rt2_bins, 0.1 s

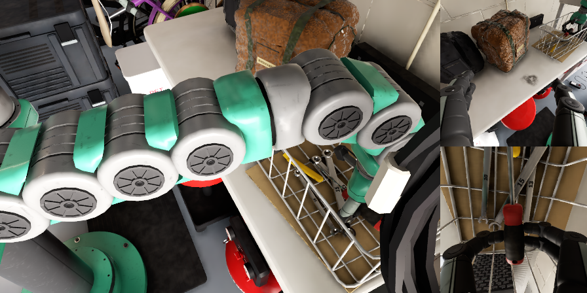R 887 -258 833, 17 -1 -99, 92 36 15, 25, tips 0 -21 129, 12 21 130, -12 22 130. L 538 328 1070, 78 -26 -57, -40 -91 -13, 126, tips 0 75 145, 12 -74 147, -12 -74 147. Camera 571 -488 1385, 10 64 -76, 97 -22 -5

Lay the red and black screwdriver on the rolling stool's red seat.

0 126 132 148 128 125 127 233 128 128 128 128 128 128 128 128 128 128 128 128 128 128 128 0 128 128 128 128 128 128 128 128 128
